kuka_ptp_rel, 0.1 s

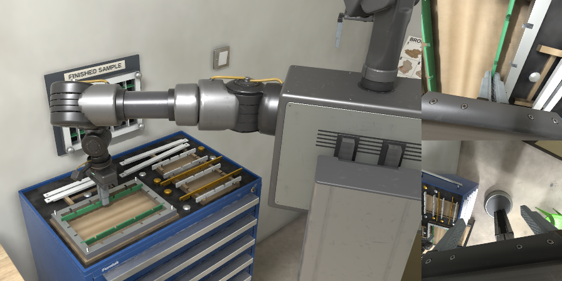R joints 143 -10 -117 71 -77 61 164, 488 12 497, 0 0 -100, 0 -100 0, 110. L joints 86 109 -118 97 -59 -2 43, 154 692 35, -1 -1 -100, 55 84 -1, 4. Torso joints 934. Base. Camera -797 114 850, 85 22 -49, 26 -96 3

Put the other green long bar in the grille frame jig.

L: PTP_REL {A1 0.03, A2 -0.14, A3 -0.45, A4 -0.14, A5 0.44, A6 0.02, A7 0.00}
L: GRIP(0.4)
